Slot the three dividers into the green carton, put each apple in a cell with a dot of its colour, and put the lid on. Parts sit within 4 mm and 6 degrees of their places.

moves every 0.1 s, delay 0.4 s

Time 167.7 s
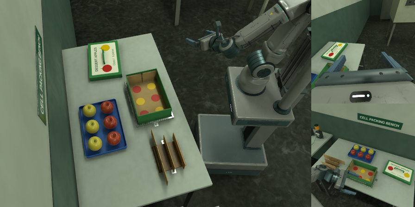C556 R552714495455540580587502548110e650641463

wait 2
R498501498498501501500
R494504495495503503500
R490507491492505505500
R488510487489507507500
R485513483485509509500
R482517479482512511500
R479521475480515512500
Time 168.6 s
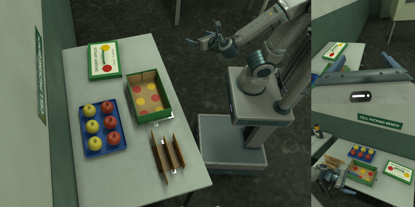C556 R551714494456542579588505546110e648641463

R477524469477517512500
R476528464475520512500
R476531459473524512500
R476534453471527512500e452507499
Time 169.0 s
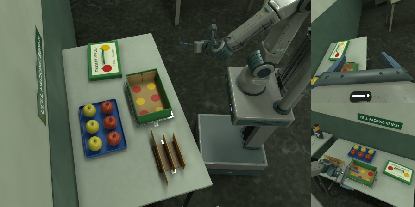C556 R544720487460553575592526530110e637639462

R477536448470531510500e450510502
R479537445469535508500e449514503
R480537439470537505500e449517502
R482534436470540502500e449520503
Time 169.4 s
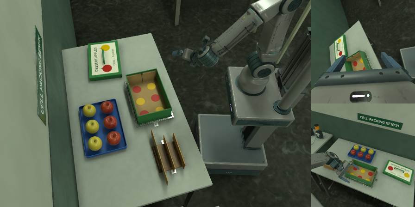C556 R532734469471574561585549481110e613641461

R483531435471542499500e451523505
R484526435472544495500e453527507
R485521435474545492500e455529508
R485516437476544488500e458531508
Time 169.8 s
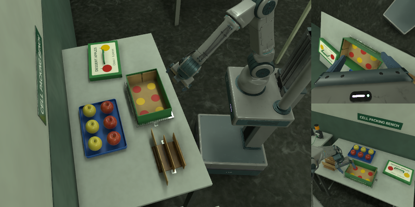C556 R523748448484591538558539429110e596646462

R484511441477543485500e462532508
R483506447479541483500e466532509
R482501453482538481500e470532509
R482497458484534480500e473531508
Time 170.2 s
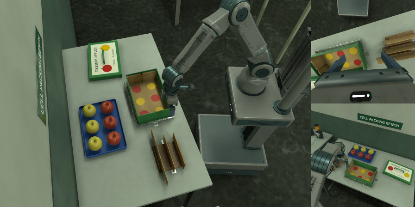C556 R515760419502600501499501400110e575658464

R482496464485531480500e477529508
R482495472487527482500e482526508
R483494479489522483500e485523507
R486494483491518485500e488519506
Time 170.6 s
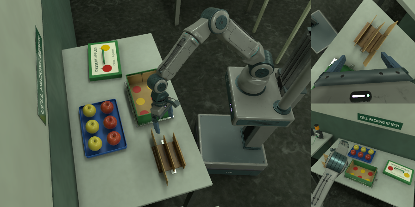C556 R507764396515592464438480424110e560672467

R489496488493514489500e491515505
R492497492495509493500
R496498496498504496500
R498499499499501498500
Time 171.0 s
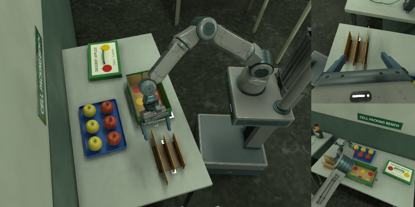C556 R498761382519575437408492463110e550685471

hold
hold
hold
R501503499500500500460
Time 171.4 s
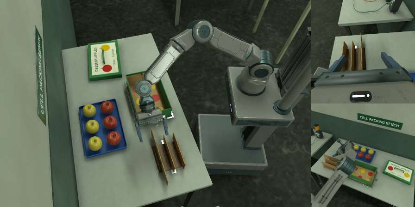C556 R496760379518570431403499474110e548688471

R502506499500501500460
R503511497500501500460
R504515496501500501460
R504519495501500501476
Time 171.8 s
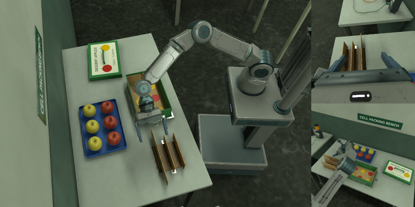C556 R495760379519569430403500474110e548688471

R505519495
R505519496500501500500
R504519496
R504519495
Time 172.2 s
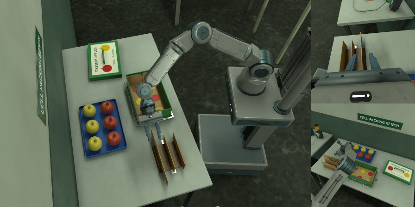C556 R496765378518570430403500475030e547690471

R504519494
R505519493
R504519491500501500500
R504520489
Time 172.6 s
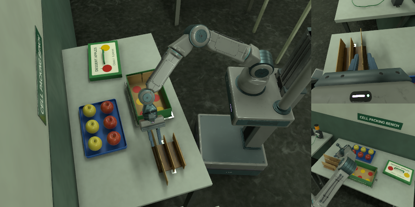C556 R498773376517570431403500475026e546693470

R503518488e494514493
R503513491e495511495
R502508494e498506496
Re499503498
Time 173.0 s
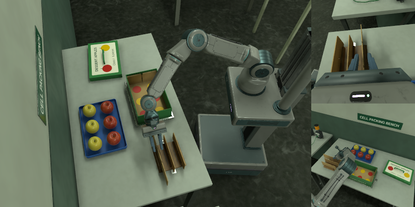C556 R500782372517570430403500476026e543698468

hold
hold
R500500500500500500474
R500500500
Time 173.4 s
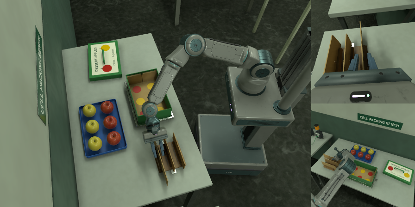C556 R501788368517570430403500476026e542702465

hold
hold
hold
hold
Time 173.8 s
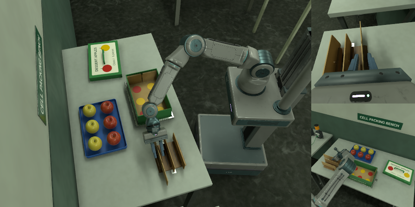C556 R501788368517570430403500476025e542702465

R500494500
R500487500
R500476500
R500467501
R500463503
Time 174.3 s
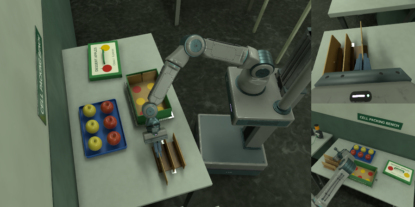C556 R501788368517570430403500476002e542702465

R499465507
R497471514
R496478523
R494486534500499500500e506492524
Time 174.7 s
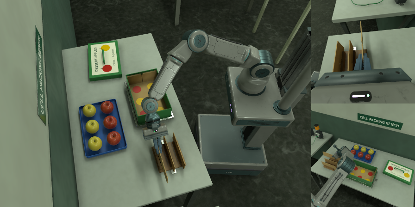C556 R501777368517570430403499476003e544696466

R493492542e505495529
R492497548e506497531
R491500551
R491501552
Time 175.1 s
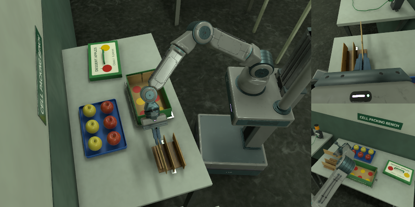C556 R500765376517570430403499476002e549688470

R490501553
R491501553
R491502553500499500500e506505527
R491502553e505507527
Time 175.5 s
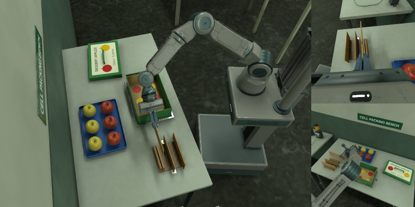C556 R497764398517570431403499476002e551686483

R490502553
R490501553
R491502552
R491502551
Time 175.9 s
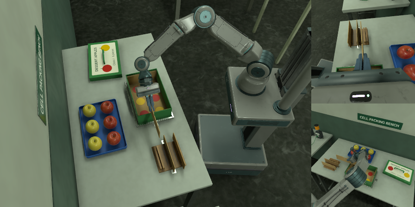C556 R494765421517570431403500475002e555686495

R492501547
R494501535e502510513
R496501522500499500500
R498500510
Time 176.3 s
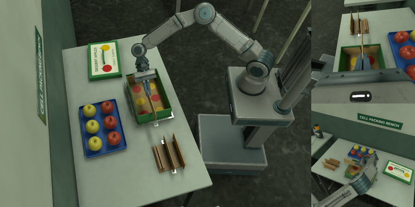C556 R490765447518570431403500475002e558690506

hold
hold
R502502499501501501500
R504505498
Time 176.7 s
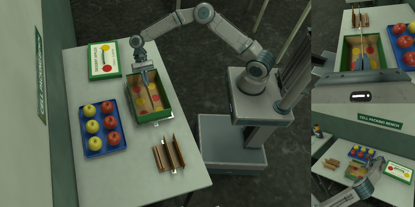C556 R488766459518570431403500474002e559693510

R504508498
R503512499501501500500
R502515499
R501516499
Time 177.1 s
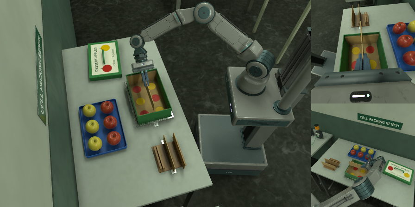C556 R489766458517571431403499475002e559693510

R500518500
R500520500
R500522500
R500524500
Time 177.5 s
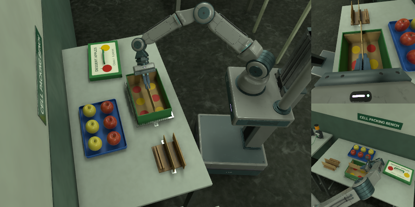C556 R490772458517571432403500476002e559693511

R499522500
R500519500
R500514500
R500509500
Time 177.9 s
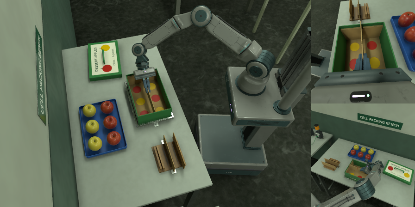C556 R490781458517571432403500476002e557698511

R500504500
hold
R500501500501500501500
hold
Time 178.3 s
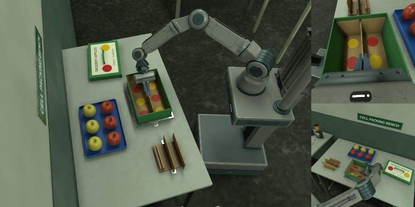C556 R490789458517571432403500475002e555703511

hold
R500501500501500500524
hold
hold
hold
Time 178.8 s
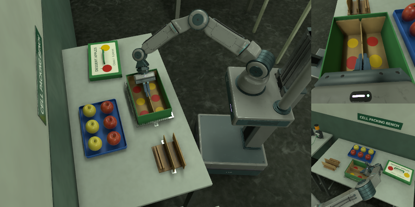C556 R490789458517571431403499475002e555704512

R500498500
R500493500e502497502
R500486500e504494503
R500474500
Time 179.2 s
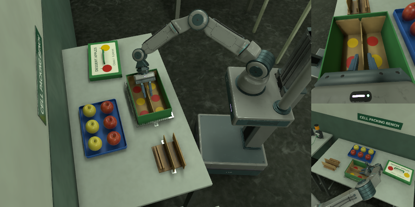C556 R490789458517571432403499475026e554704512

R501464498
R503464493
R505470486
R508480473
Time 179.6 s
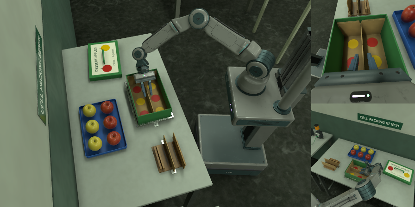C556 R490786458517571432403499476026e555702512

R511490462
R514498454e499490487
R515502451e496494486
R516504449
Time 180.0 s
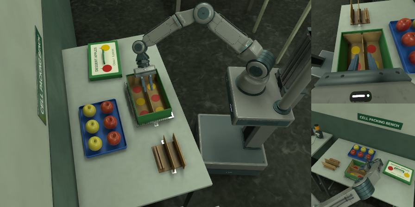C556 R491772455516571432403499476026e559692510

R516504448
R516504448499500499500
R516504449
R516504449
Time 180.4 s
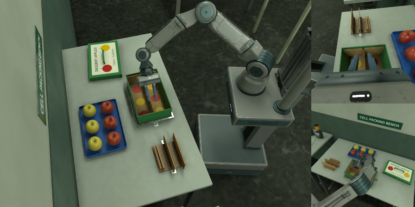C556 R496770435517571432403499475026e558688504

R516503448e492500476
R516504448500501500500e491502475
R515504449
R515504451
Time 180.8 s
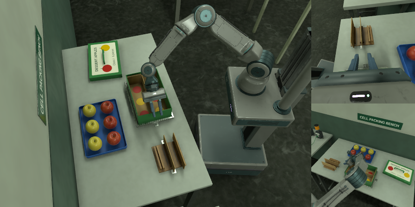C556 R502772412517571431403500475026e555686494

R514504455
R510502466
R506501479
R503500491
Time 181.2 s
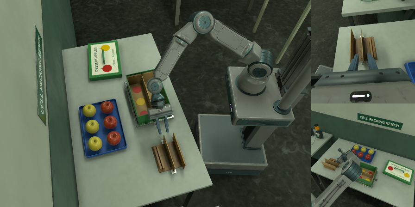C556 R508773389517570431403500476026e551686482

hold
hold
hold
R500500500
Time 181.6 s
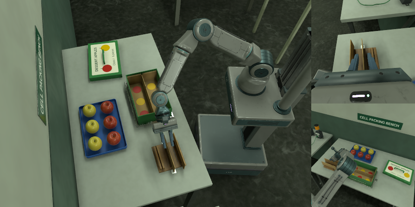C556 R513775374517570431403500476026e549687472

R501504497
R503510491
R504516487499499500500
R504519485
R504519486
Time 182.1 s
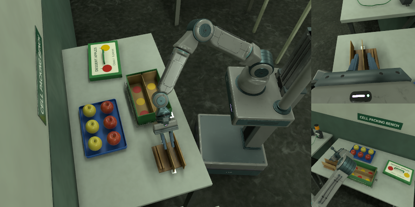C556 R513775373516570431403499476026e549687472

R504518487
R503514490
R502509493
R501505496
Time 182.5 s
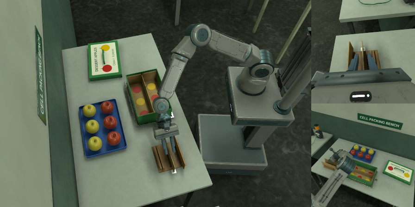C556 R514781368517570430403499475026e546691468

hold
hold
R501499501500500500474
hold
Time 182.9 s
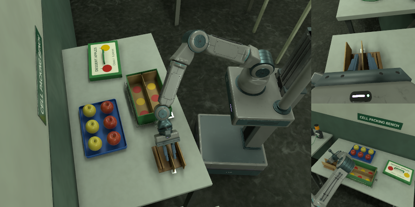C556 R515787363517570430403499475026e544696464

R500500500
hold
hold
hold
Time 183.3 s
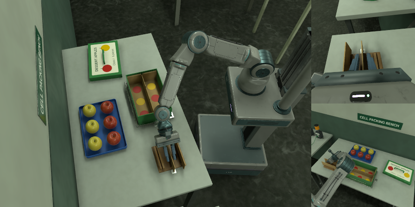C556 R515788363517570430403499475006e544696464

R500495500
R500488500e503494503
R500478500
R500469501
R499465502500501500500
R499466504500502500500
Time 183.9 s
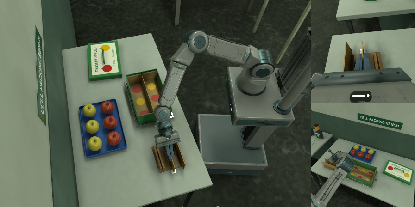C556 R515787363517570430403499475002e544696464

R496471509500504500500
R494476514500506499500
R490483522500510500500
R488489528500513500500
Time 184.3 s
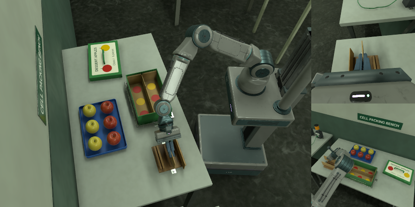C556 R515775363516570430403499476002e548688466

R485495534500515500500
R483499538500517500500e512490528
R482501540500518500500
R483501540500517500500
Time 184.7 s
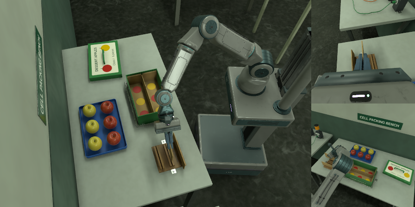C556 R513764370510570429401499486002e554679470

R483501540501517500500
R483501540501518500500
R483501541500518500500
R483501541500518500500
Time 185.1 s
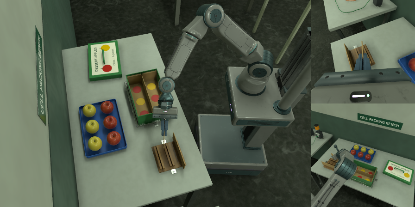C556 R506763386492570429401499511002e560674482

R482501541500518500500
R483501540501518500500
R483501541501518500500
R483501542500518500500
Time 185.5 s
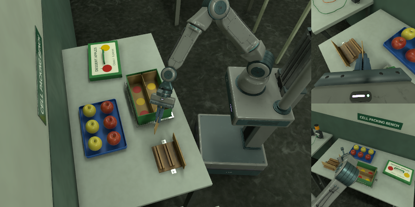C556 R499763404473570434407499537002e566670491

R483501542500518500500
R484501542501518500500
R484500541501518500500
R483500542500518501500
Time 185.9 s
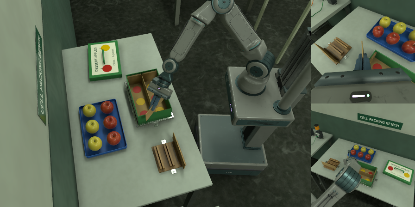C556 R492764422456570444421499561002e572668497

R483501543500518501500
R484501543500518500500
R485501540501517500500
R487501537501515500500e502495493
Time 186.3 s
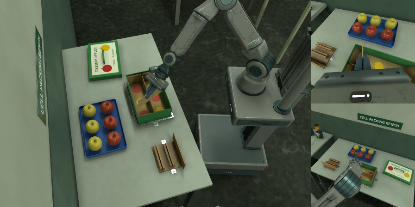C556 R485764441442570458440499580002e576666501

R491501527500512500500e501496493
R494499517500508500500e500498496
R497500508
R499500503
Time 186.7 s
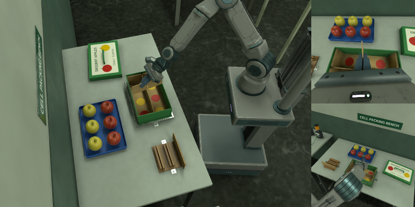C556 R479764460433570475463498593002e578666503

hold
hold
R500503499
R500507498
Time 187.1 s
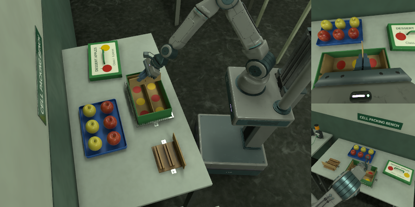C556 R476764468430570483475498597002e578665502

R501511498
R501513500
R500515500
R499516500
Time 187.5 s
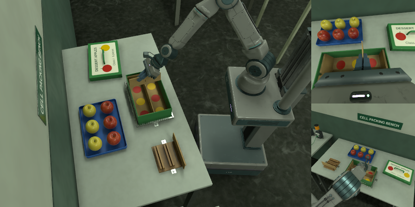C556 R476765468430570483475498597002e578665502

R500518499
R500520500
R500522500
R500523500
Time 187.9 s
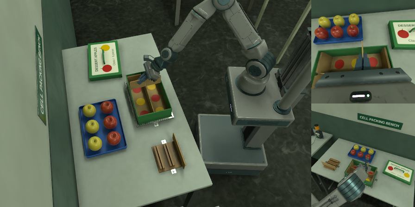C556 R476770468430570483475498597002e575670506

R500522500
R500519500
R500514500
R500509500
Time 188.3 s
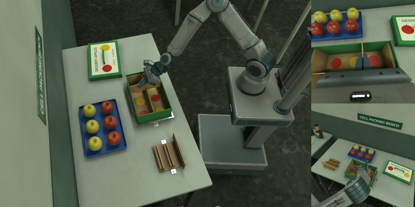C556 R476779468430570483475498597002e571677511

hold
hold
hold
hold
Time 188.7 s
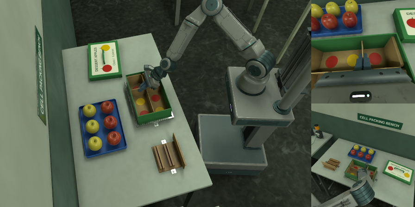C556 R476788468430570483475498597002e567686515

hold
R501502500500500499524
hold
hold
hold
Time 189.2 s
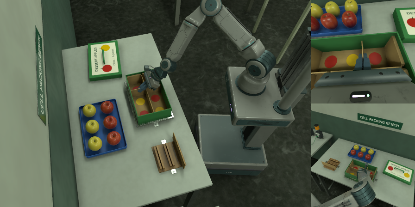C556 R476788468430569483475498597002e567687516

R500498500
R500494500
R500487500
R500475500
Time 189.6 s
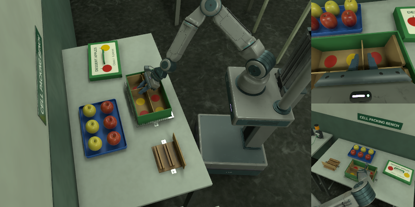C556 R476789468430569483475499597026e567687516

R501466499
R503464495500498500500
R505469490500495500500
R509478482500491500500
